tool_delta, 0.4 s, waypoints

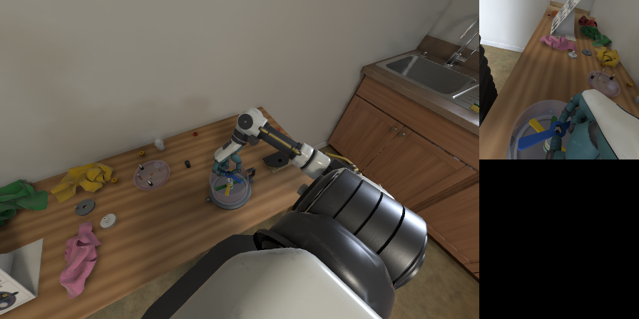R -43 573 361, 10 93 -36, -98 3 -19, 11, tips 18 28 107, 17 64 108, 6 44 68, -10 42 60, -21 41 54. Base. Head -43 53. Camera 690, 0 80 61, 100 0 0

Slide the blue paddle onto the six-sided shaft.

R496500509500500500496t499501499i500496499m500500499r500500499l501500500 B500500500 E501500
